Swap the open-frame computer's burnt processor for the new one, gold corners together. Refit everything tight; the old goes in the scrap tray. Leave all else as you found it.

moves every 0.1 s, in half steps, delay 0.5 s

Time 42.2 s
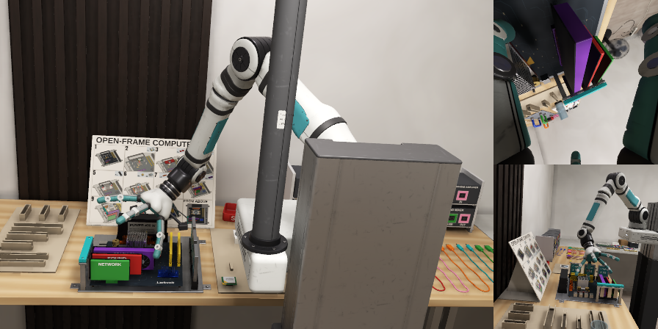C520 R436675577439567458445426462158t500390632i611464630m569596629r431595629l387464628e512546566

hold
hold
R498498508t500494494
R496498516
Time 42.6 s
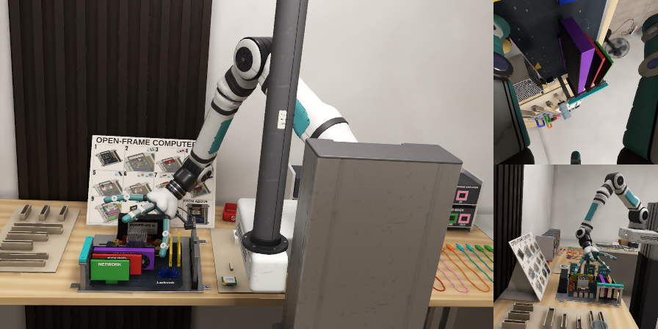C520 R439676580439567458444426463158t500384628i611464630m569596629r431595629l387464628e513546567

R490496518
R483496515
R478498506t500496495
R476498495t500497495
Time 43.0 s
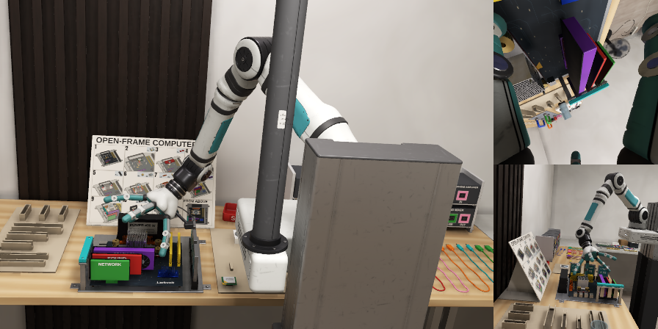C520 R438676581439567458444426463158t500382627i611464630m569596629r431595629l387464628e513547567

R479496484
R482496478t500497495
R494498471
R506500471
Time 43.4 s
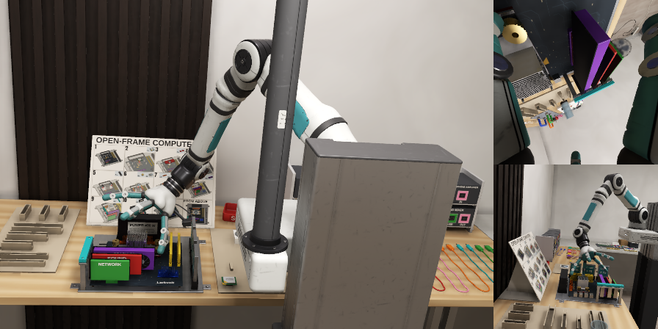C520 R435676584439568459444426462158t500381626i611464630m569596629r431595629l387464628e512548568

R519500473t500493494
R527500479
R530500492t500490492
R531502505t500489491
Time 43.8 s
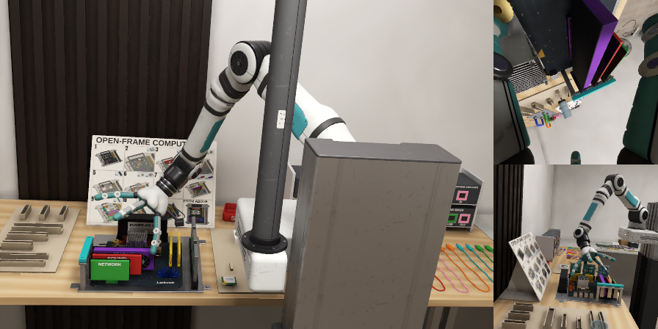C520 R431675581439567458446426460158t500385628i611464630m569596629r431595629l387464628e510548566

R526502517t500488490
R517500525t500488490
R505498525t500490490
R497498523
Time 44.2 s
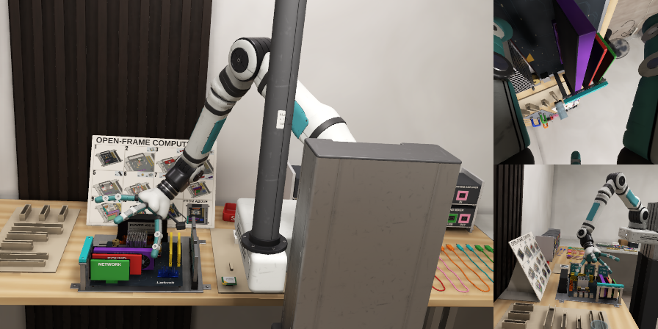C520 R434675577439567458446426461158t500387630i611464630m569596629r431595629l387464628e511546565

R490498518
R482496513
R478496506t500493492
R476496495
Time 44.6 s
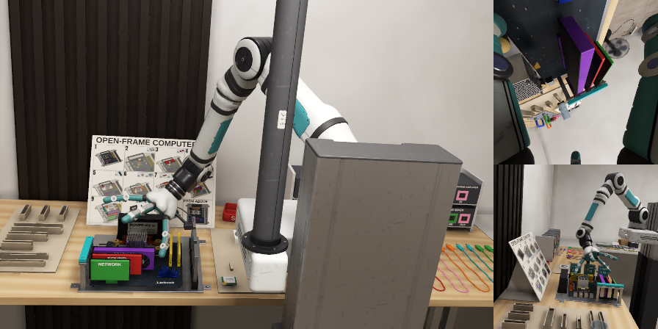C520 R438675581439567458444426463158t500382626i611464630m569596629r431595629l387464628e513547568

R479498484
R482498478
R493498472t500493492
R505498469t500492492
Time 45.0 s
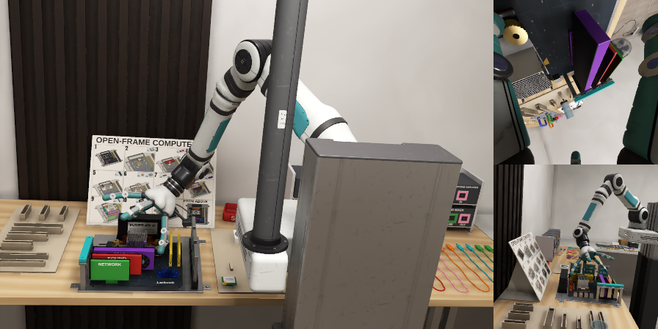C520 R435676585439568459444427462158t500382626i611464630m569596629r431595629l387464628e512548568

R520498470
R531500477
R535502493
R533504509t500489490
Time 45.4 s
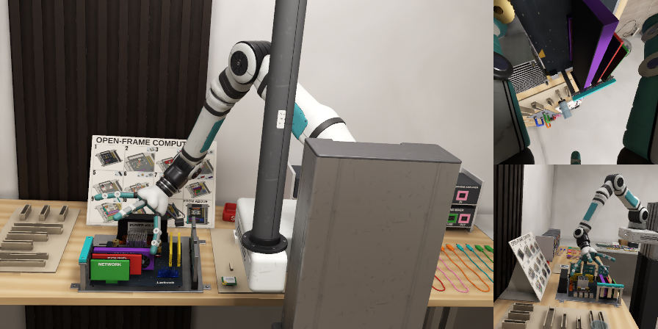C520 R431675582439568458445426460158t500383627i611464630m569596629r431595629l387464628e511549567

R526504520t500487489
R518502527t500488489
R505500525
R496498521
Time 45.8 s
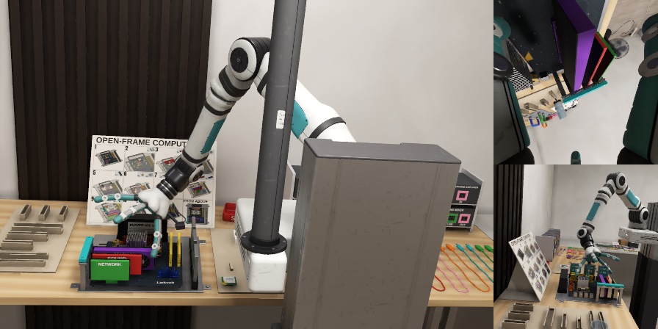C520 R434675576439566458446425461158t500386629i611464630m569596629r431595629l387464628e511546565

R489498516
R484496512
R480496505
R476496498t500493492
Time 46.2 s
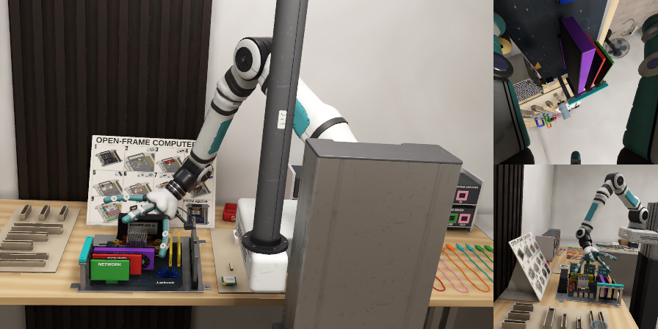C520 R438676581439567458444426463158t500382626i611464630m569596629r431595629l387464628e513547568

R471496487
R472494477
R485496467
R501496462t500495495
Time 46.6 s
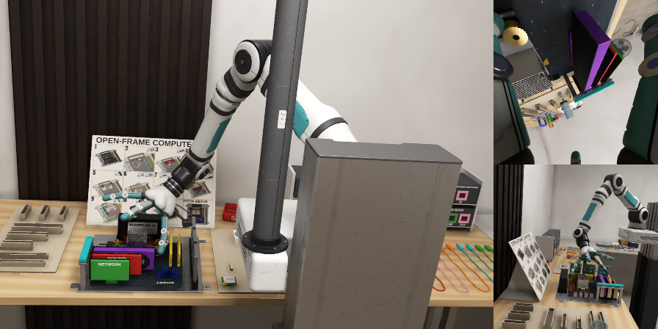C520 R436676584439568459444426462158t500382626i611464630m569596629r431595629l387464628e513548568

R519498466t500496496
R531498477
R523498489t500499499
Rt500499499
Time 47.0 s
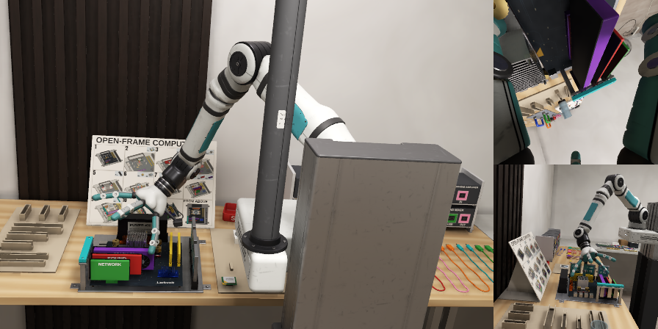C520 R430675581439567458445426461158t500383627i611464630m569596629r431595629l387464628e510549566

hold
hold
R515498510
R526498520
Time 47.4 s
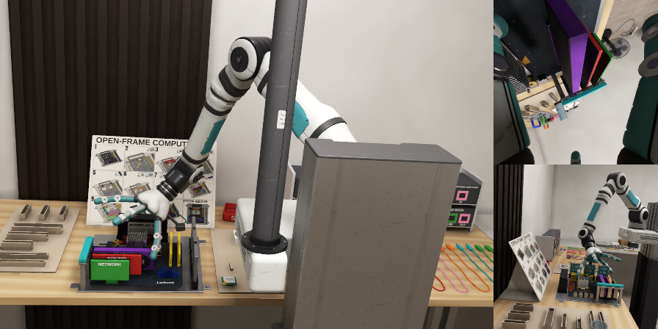C520 R434675575439567458445426462158t500384628i611464630m569596629r431595629l387464628e511546564

R523498524
R514500524
R505500525
R495498524t500498498
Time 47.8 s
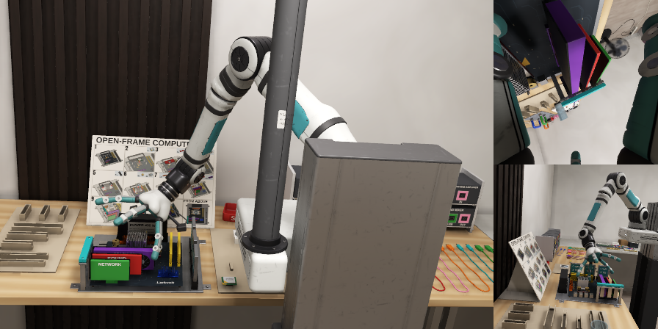C520 R435675576439567458445426462158t500383627i611464630m569596629r431595629l387464628e511546565

R488498519
R484498512
R479496503
R476496495
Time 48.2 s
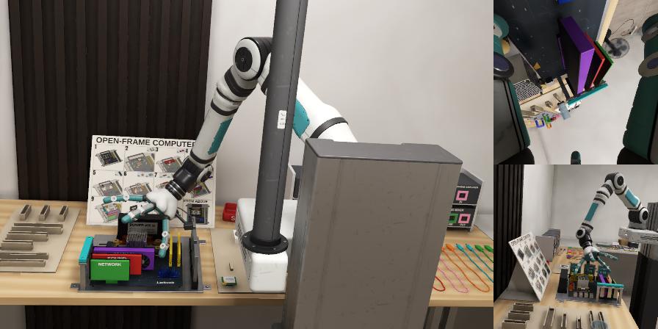C520 R438676581439567458444426463158t500383627i611464630m569596629r431595629l387464628e513547568

R475496485
R475496477
R486496469t500499499
R499498463
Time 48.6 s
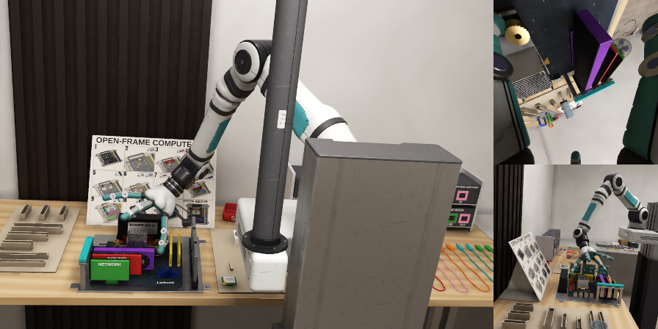C520 R435676585439568459444426462158t500383627i611464630m569596629r431595629l387464628e512549568

R517498467
R533496478
R537496499
R531500517
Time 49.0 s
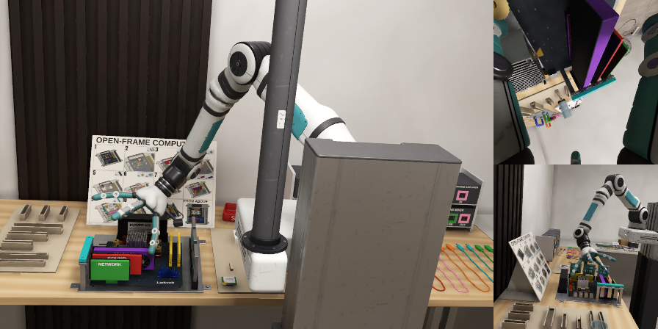C520 R430675581439567458445426461158t500384628i611464630m569596629r431595629l387464628e510549567

R520500523
R513500522
R503498521
R494498522
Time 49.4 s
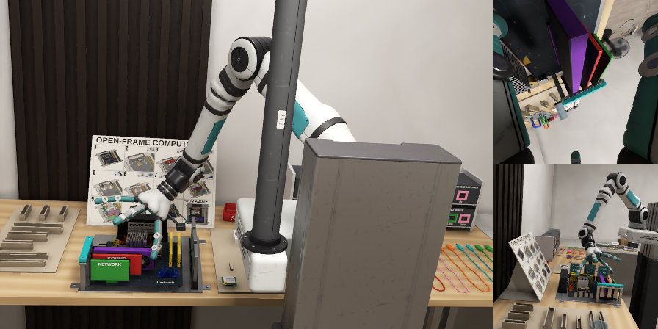C520 R435675576439567458445426462158t500384627i611464630m569596629r431595629l387464628e511546565

R489498516
R483498510
R479498500
R476496495
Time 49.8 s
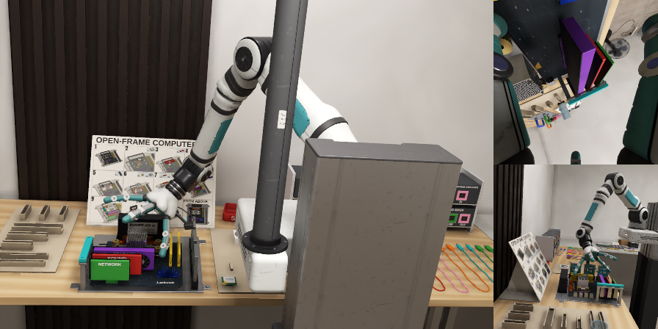C520 R438676580439567458444426463158t500383627i611464630m569596629r431595629l387464628e513546567

R473496486
R473496478
R485498467
R501498462
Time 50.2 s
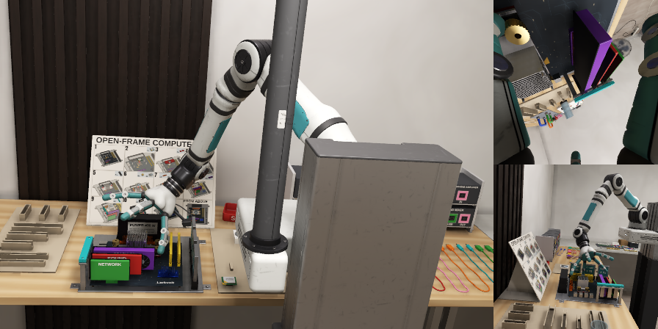C520 R435676585439568459444426461158t500383627i611464630m569596629r431595629l387464628e512548568

R517498467
R532496479
R537498499
R532500516
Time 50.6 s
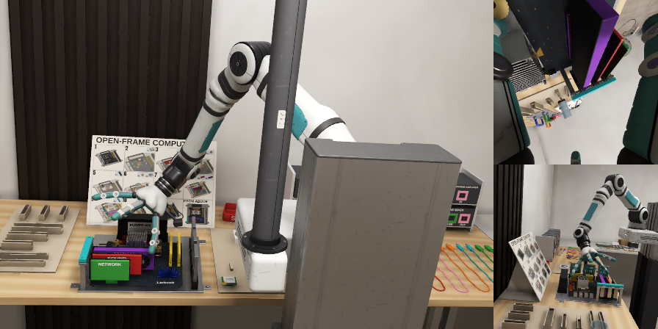C520 R430675580439567458445426462158t500384627i611464630m569596629r431595629l387464628e510549566

R520500523
R511498523
R503498521
R496498521
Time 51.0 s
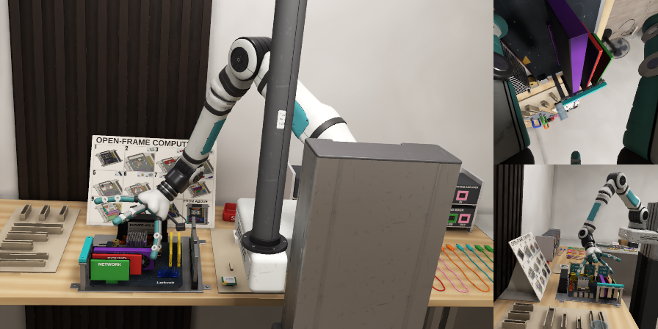C520 R434675576439567458445426462158t500384627i611464630m569596629r431595629l387464628e510546564

R489498516
R481498511
R479498503
R476496495
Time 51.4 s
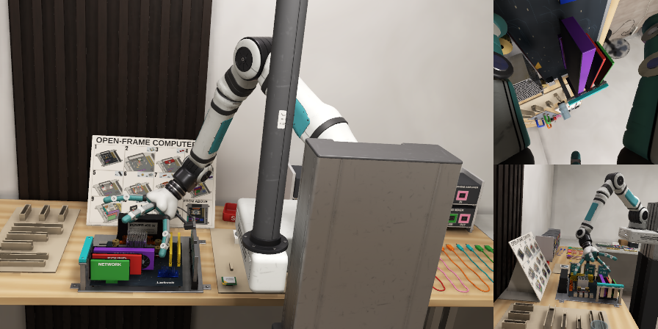C520 R438676581439567458444426463158t500383627i611464630m569596629r431595629l387464628e513547568

R476496495
R477494497
R487496498
hold
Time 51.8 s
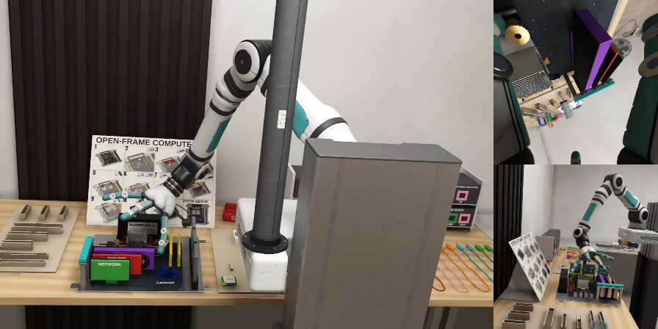C520 R435676585439568459444426462158t500383627i611464630m569596629r431595629l387464628e512549568

hold
hold
R502456499
R496420500
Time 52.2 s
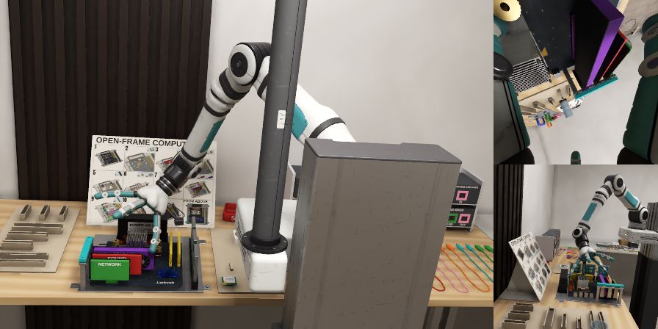C520 R431675584439567458445426462158t500383627i611464630m569596629r431595629l387464628e511550568

R466430501
R434464502
R412486505
R406496506
R405496505
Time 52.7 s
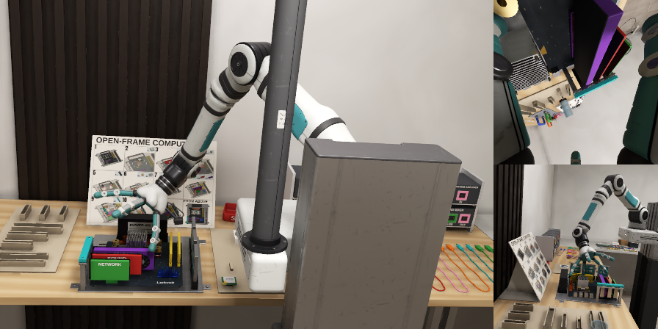C520 R430672584439567458445426462158t500383627i611464630m569596629r431595629l387464628e511548567

R412498505
R437518502
R465542500
R488556500
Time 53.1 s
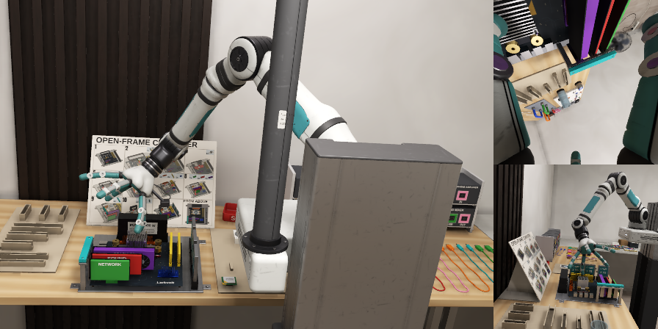C520 R415662586439567458445426462158t500383627i611464630m569596629r431595629l387464628e506550563

R500554500
R513534499
R525512499
R532500500
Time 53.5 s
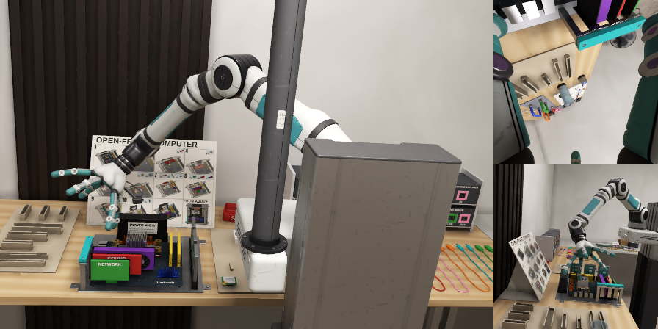C520 R398666587439567458445426462158t500383627i611464630m569596629r431595629l387464628e499562564

R537500497
R539500491t500493495
R540502488t500488491
R533504490t500483488
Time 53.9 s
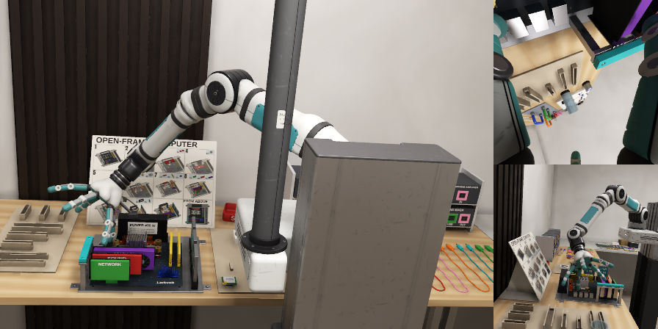C520 R398675587439567458445426462158t500384628i611464630m569596629r431595629l387464628e498566565

R525506495t500479485
R515504498t500477482
R505502501t500481483
R499498491t500496495
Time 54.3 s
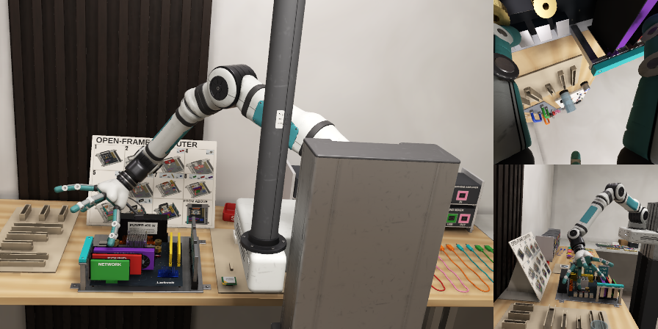C520 R403674586438566458448425460158t500396636i611464630m569596629r431595629l387464628e500562565

R497498488t500499498
R497496499t500501500
R498496517t500501500
R500498523
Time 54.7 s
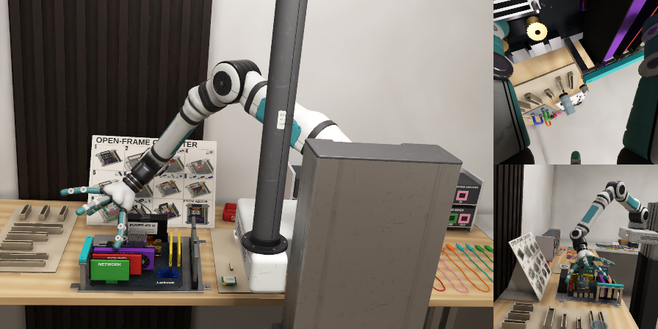C520 R407675585438567458445425462158t500381626i611464630m569596629r431595629l387464628e501561565

R495496524
R488496519
R482496513
R477496504
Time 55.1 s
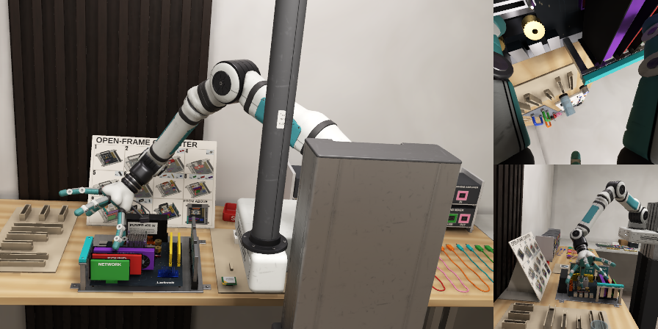C520 R406676585439567458445426462158t500382627i611464630m569596629r431595629l387464628e501562565

R476496495
R479496484
R481498476
R492498470
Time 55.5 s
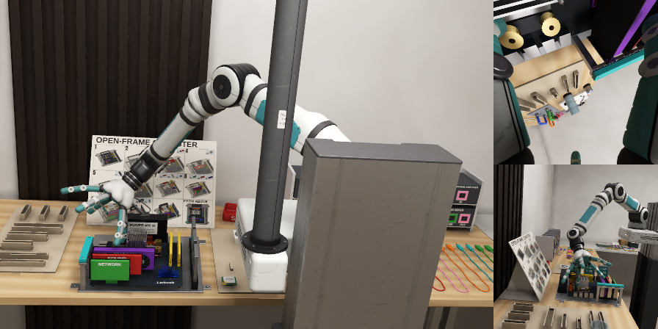C520 R405676590439568459443426463158t500383627i611464630m569596629r431595629l387464628e500564567

R505500469
R520500470
R527498479
R531500493
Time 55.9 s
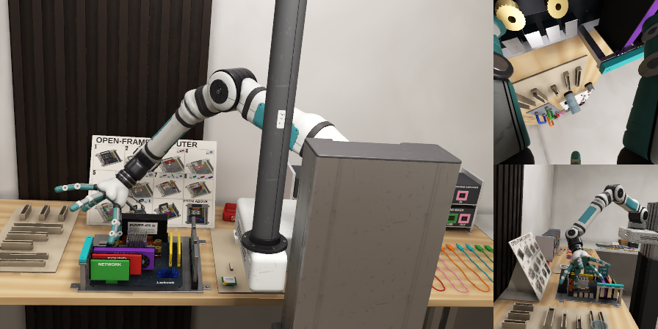C520 R400675590439568459445426461158t500383627i611464630m569596629r431595629l387464628e498566566

R530500508t500495496
R524500516t500493495
R519502521t500491493
R513500518t500489492
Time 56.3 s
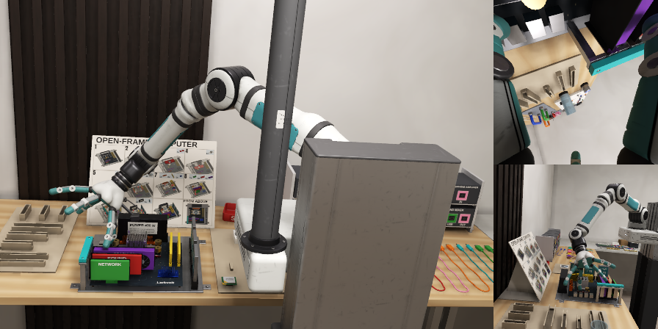C520 R400675584439567458446426460158t500387630i611464630m569596629r431595629l387464628e498563564

Rt500490492
Rt500493494
R500498500t500494494
hold
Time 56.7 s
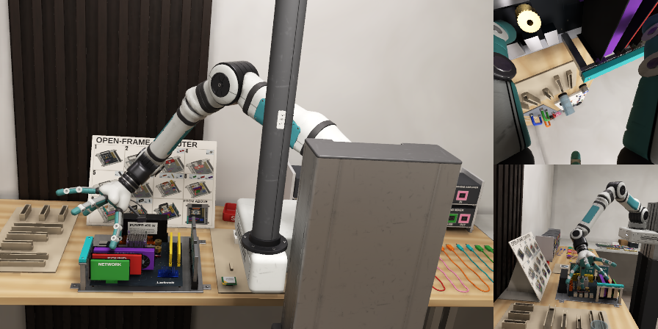C520 R405675584438566458445425463158t500390632i611464630m569596629r431595629l387464628e500562565

R499498503t500495494
R497496511
R494496517
R487496517
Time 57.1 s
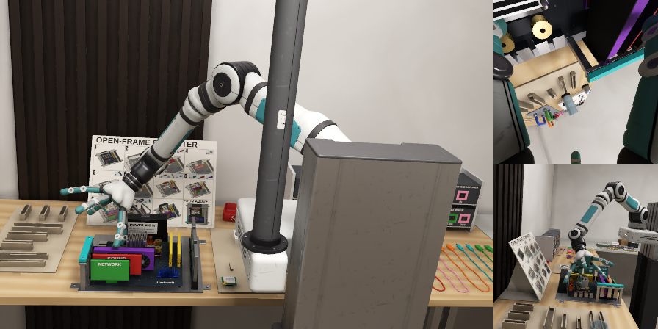C520 R406675587439567458444426463158t500382627i611464630m569596629r431595629l387464628e501562566

R483496510t500496495
R478496501
R477498493t500497495
R478498483
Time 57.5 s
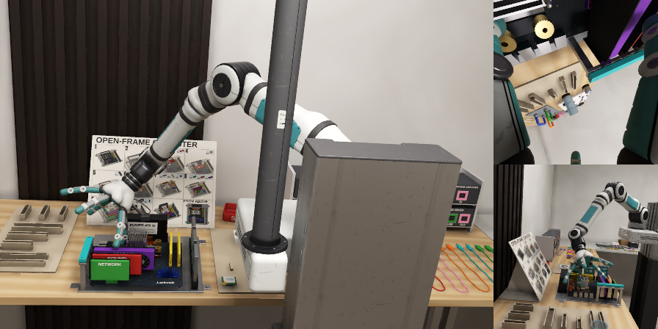C520 R406676588439567458444426463158t500382627i611464630m569596629r431595629l387464628e501563566

R485498474
R498498469t500495495
R510498469
R522498473
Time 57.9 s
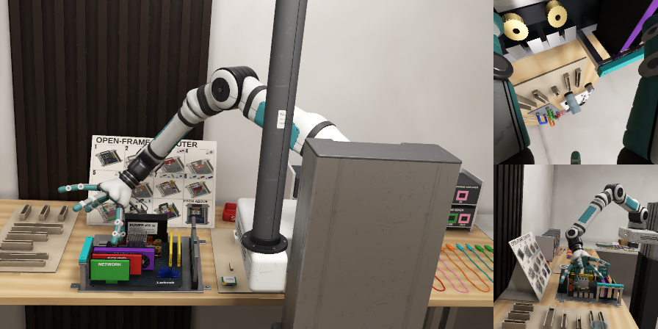C520 R403676591439568459444427462158t500382626i611464630m569596629r431595629l387464628e500565567

R530500485t500492493
R531502498t500491492
R528502512t500490491
R524502521t500489491
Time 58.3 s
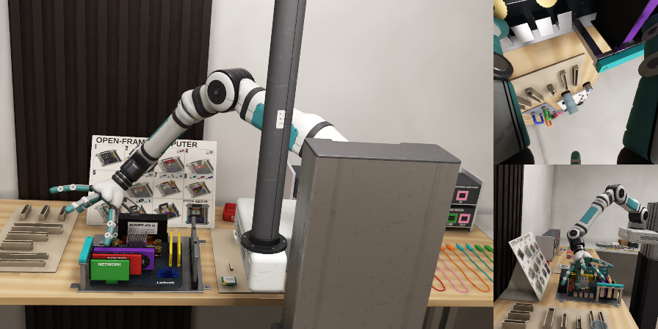C520 R399675586439567458446426460158t500385628i611464630m569596629r431595629l387464628e498565564

R515500526t500489490
R505498525t500490491
R494496522t500492491
R487496517
